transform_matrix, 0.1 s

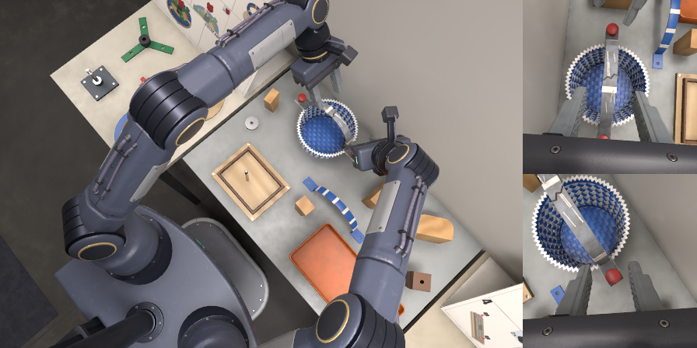R 622 -31 974, 21 42 -88, 89 -46 0, 37. L 622 102 1022, 0 -50 -87, -100 -1 0, 48. Base. Camera 280 -59 1805, 14 15 -98, 75 -66 0
right matrix: 0.408 0.887 0.215 0.622 0.784 -0.461 0.416 -0.031 0.468 -0.002 -0.884 0.974; gripper: 0.037
left matrix: 0.008 -1.000 0.002 0.622 -0.866 -0.008 -0.500 0.102 0.500 0.002 -0.866 1.022; gripper: 0.048
base: 0.000 0.000 0.000

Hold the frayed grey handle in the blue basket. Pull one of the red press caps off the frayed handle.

right matrix: 0.408 0.887 0.214 0.622 0.784 -0.461 0.416 -0.031 0.468 -0.002 -0.884 0.974
left matrix: 0.007 -1.000 0.002 0.622 -0.866 -0.007 -0.500 0.102 0.500 0.002 -0.866 1.023
